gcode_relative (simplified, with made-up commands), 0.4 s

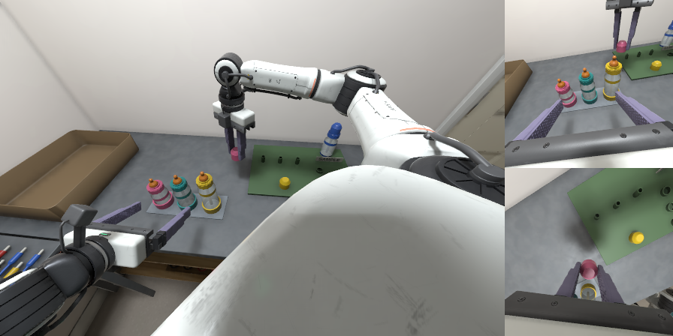R 470 -351 147, 0 0 -100, -100 0 0, 39. L 457 -65 135, 48 -66 -57, -81 -59 0, 128. Base. Head -47 45. Camera 125 -59 527, 48 -51 -71, -73 -68 0

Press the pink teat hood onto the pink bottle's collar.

T1 G91 G1 X38.8 Y83.3 Z16.7 A-0.3 B-0.2 C14.5 S29.5
